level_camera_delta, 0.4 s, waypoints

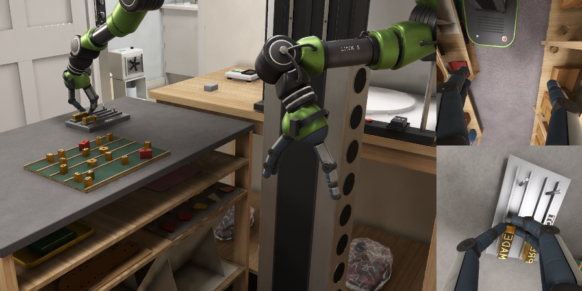R -461 486 1617, 17 98 14, 96 -13 -24, 10, tips 0 -13 144, 12 11 146, -12 15 147. L 162 394 846, 0 100 0, 73 0 -68, 126, tips 0 75 145, 12 -74 147, -12 -74 147. Base. Camera 533, 0 36 93, 100 0 0

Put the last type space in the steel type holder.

R499500500500500500490t500501500i500500500m500494498 L500500500 B500500500
